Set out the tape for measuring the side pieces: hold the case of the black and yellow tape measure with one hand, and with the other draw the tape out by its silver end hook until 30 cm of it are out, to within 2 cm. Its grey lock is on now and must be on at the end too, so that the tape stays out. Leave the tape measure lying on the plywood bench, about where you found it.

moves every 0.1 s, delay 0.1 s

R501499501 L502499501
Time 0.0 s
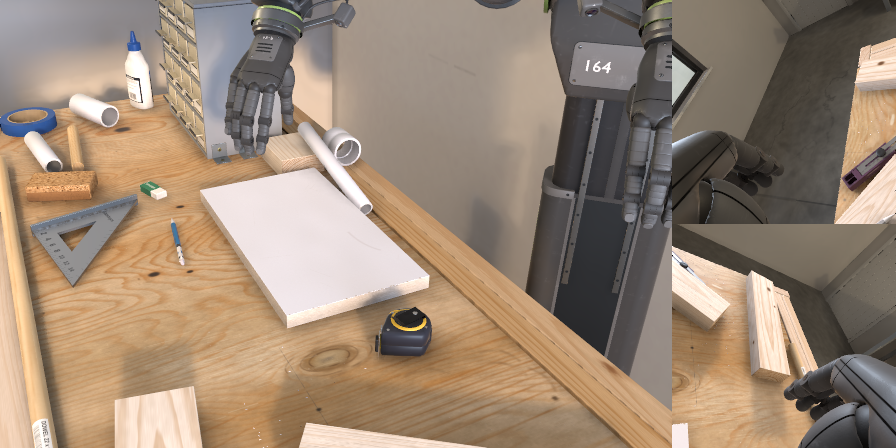C530 R481585458500600500466500406081t513490603i518589604m503590605r489590602l476588586e512488526 L564566383500600500534500594081t513510603i518411604m503410605r489410602l476412586e647506406

Lm500501500
Li498500500m500516499r500509501l500502501
Li497500500m500537488r500536496l502520506
Li496500500m501547468r502554473l505545497
Li497500500m502535463r502543457l506551473
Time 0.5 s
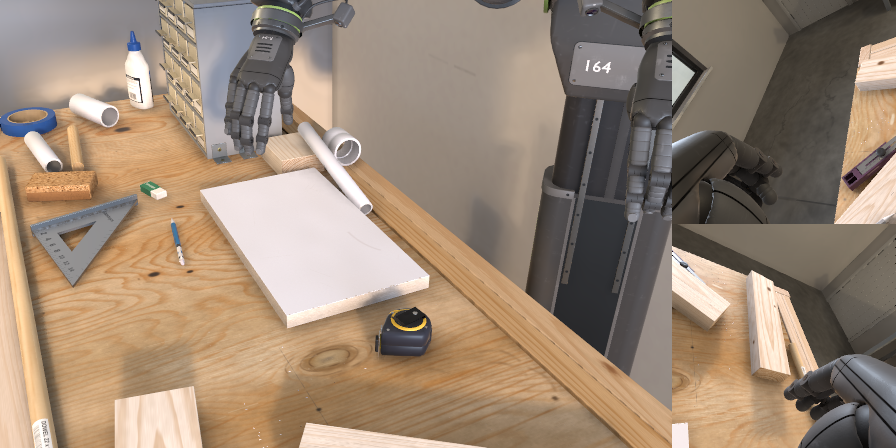C530 R481585458500600500466500406081t513490603i518589604m503590605r489590602l476588586e511488527 L564566383500600500534500594073t513510603i515411604m503439599r489435601l478425591e647506406

Lm501515474r502520462l504532460
Lm501504489r501503481
Lm500501495l500500488
Lm500500496r500500498l500500496
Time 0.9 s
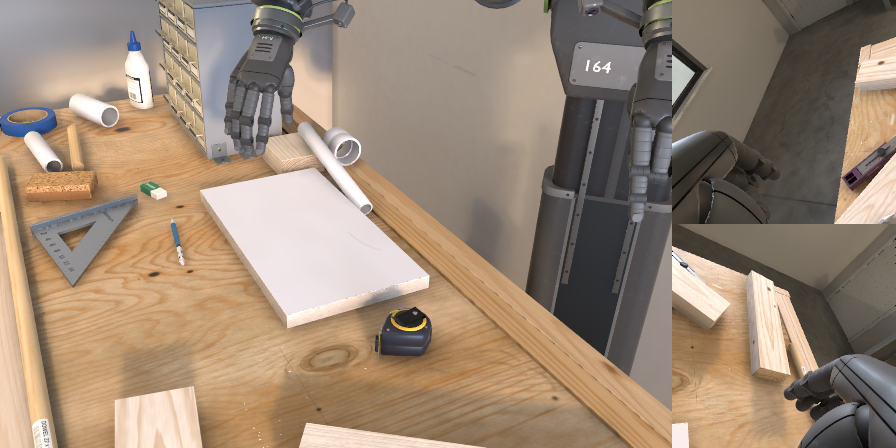C530 R481585458500600500466500406081t513490603i518589604m503590605r489590602l476588586e511488527 L564566383500600500534500594061t513511603i513412604m505464566r492467559l482467553e647506406

Rm500499500 Lr500499497l500500498
Ri498500500m500484499r500491501l500498501
Ri496500500m500463488r500464495l502480506
Ri496500500m501453468r502447473l505455497
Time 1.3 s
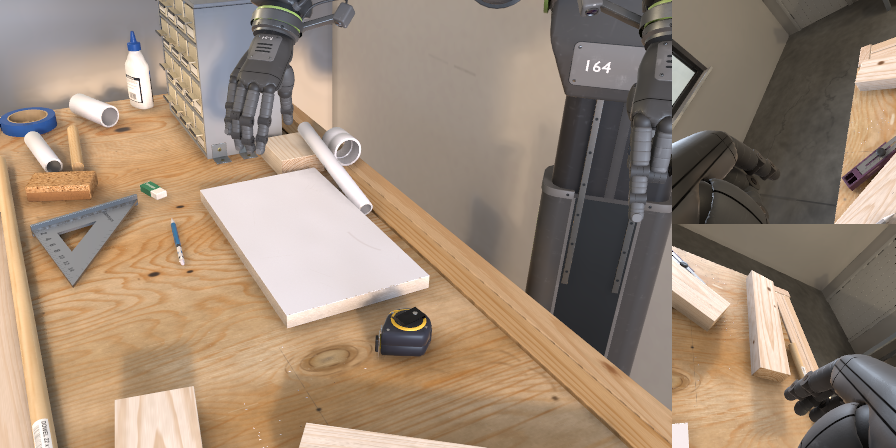C530 R481585458500600500466500406081t513490603i517589604m503579605r489584603l476586587e511488527 L564566383500600500534500594061t513511603i513412604m505463563r492466556l482467550e647506406

Ri497500500m502465463r502457456l506449473
Rm501485473l503468461
Rl502490471
Rm500499495l500500486
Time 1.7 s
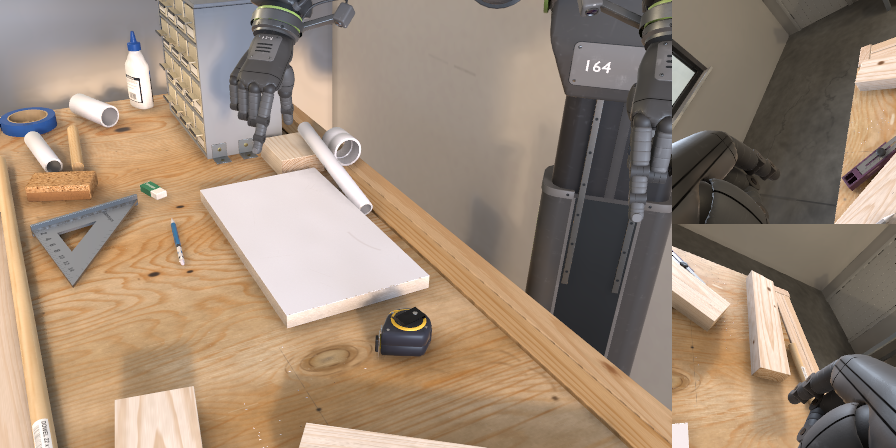C530 R481585458500600500466500406061t513490603i513589604m505537567r491533561l482532558e511488527 L564566383500600500534500594061t513511603i513412604m505463563r492466556l482467550e647506406

Rm500500496r500501496l501501495
hold
R499501502499499500500
R495505504497498498500
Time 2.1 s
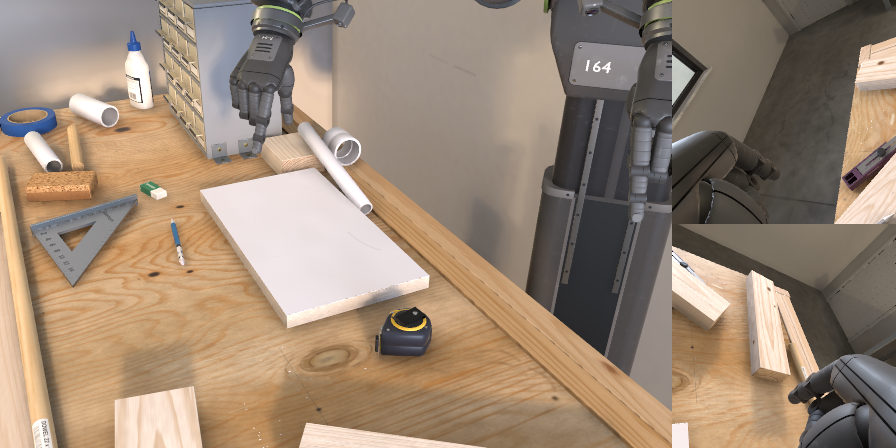C530 R481585458500600500466500406061t513489603i513589604m505537562r491534556l482533550e511488527 L564566383500600500534500594061t513511603i513412604m505463563r492466556l482467550e647506406

R491511506496497497500r500500499
R488519506495495495500
R490530503494491494500e469557531
R495541496494487493500e465572529
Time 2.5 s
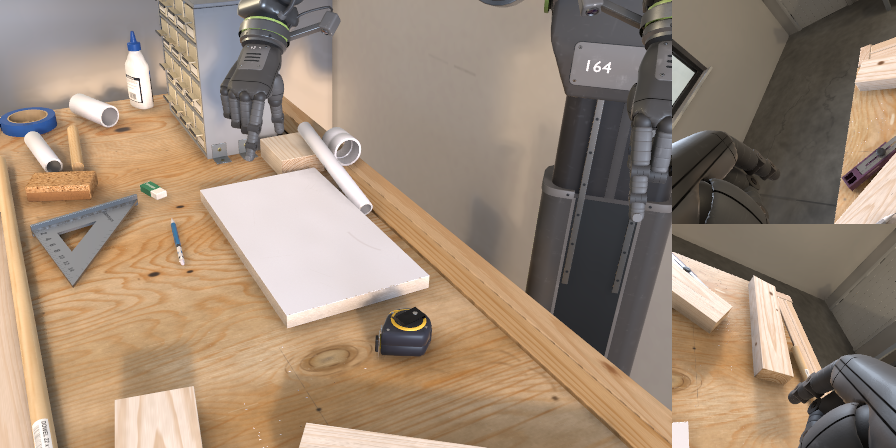C530 R478590459505600495470497405061t513489603i513589604m505537562r491534556l482533550e507496533 L564566383500600500534500594061t513511603i513412604m505463563r492466556l482467550e647506406

R504550486495482493500e463584517 L501500500
R514557473496477494500e464588500
R526559459497472497500e466588480
R535556448498468500500e470582462
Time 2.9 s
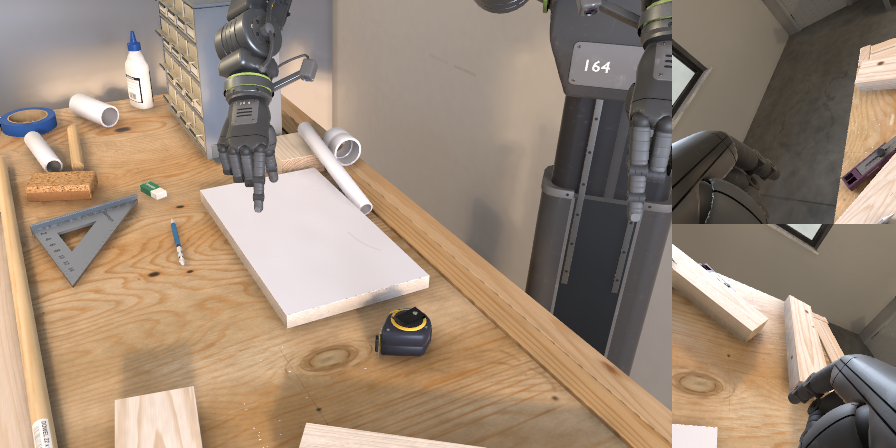C530 R480610452516598492496492400061t513489603i513589604m505537562r491534556l482533550e491531539 L563566383500600500534500594061t513511603i513412604m505463563r492466556l482467550e647506406

R541548441500465504500e476572448
R543537439500465507500e483558438 Le499500500
R541526441500466510500e489543435
R535516447500470512500e494527437
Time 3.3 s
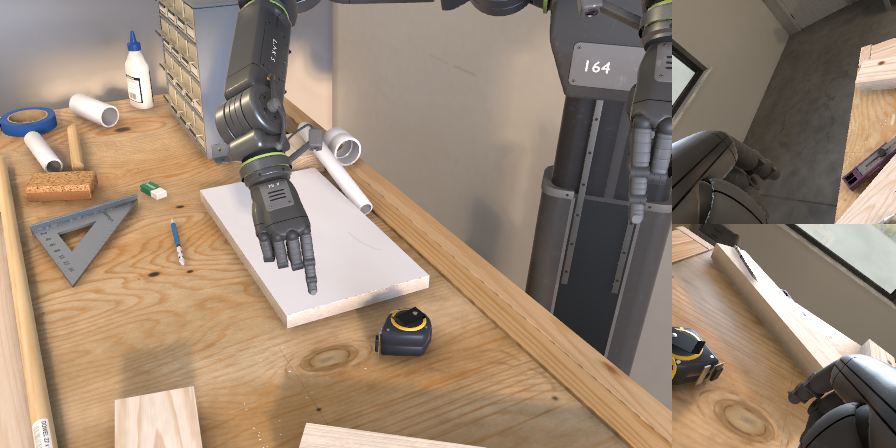C530 R492624434514599497532493406061t513489603i513589604m505537562r491534556l482533550e485549526 L564566382500600500534500594061t513511603i513412604m505463563r492466556l482467550e647506406

R528509457500475512500e498516446
R520504469500482510500e500508459
R513501482500489506500
R506499493500495503500
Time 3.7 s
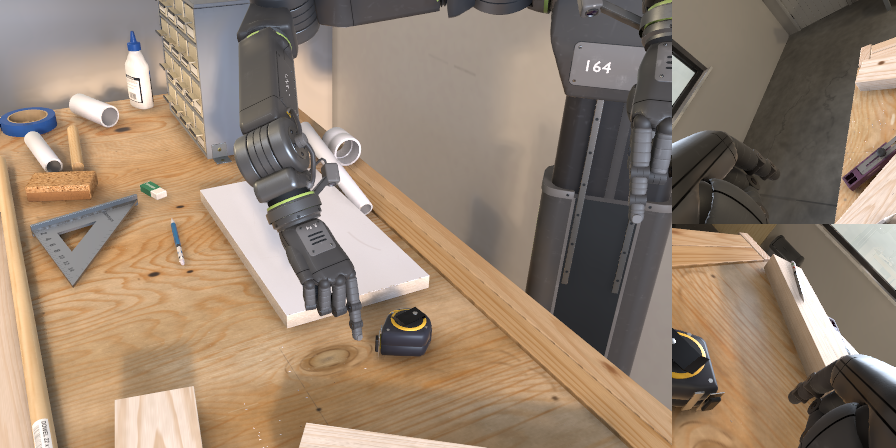C530 R501628419502600500558499419061t513489603i513589604m505537562r491534556l482533550e484556507 L564566382500600500534500594061t513511603i513412604m505463563r492466556l482467550e647506406

hold
hold
hold
hold
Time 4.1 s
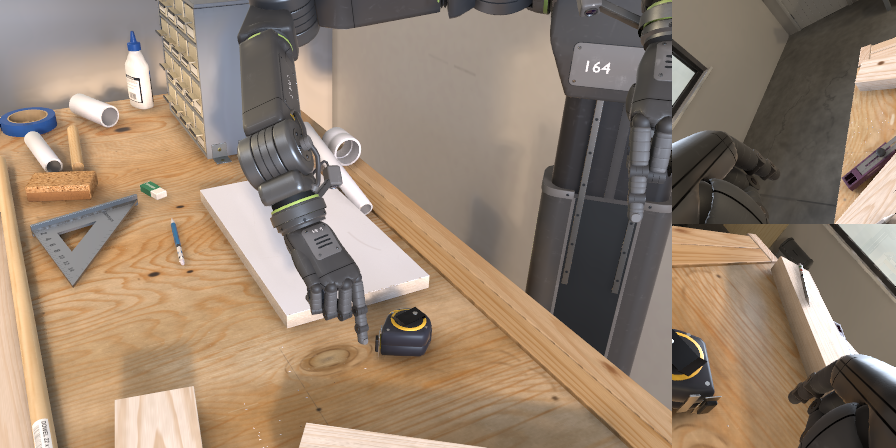C530 R501628418500600500561500420061t513489603i513589604m505537562r491534556l482533550e484556504 L564566383500600500534500594061t513511603i513412604m505463563r492466556l482467550e647506406

R502499500
Rt500501500i500499500 Lt500499500i500501500
Rt500506501i500494501 L501500502499502500500t500495501i500505501
Rt500512501i500489501 L499501504499504500500i500505501
Rt500515501i500485501 L496504508497510499500t500494502
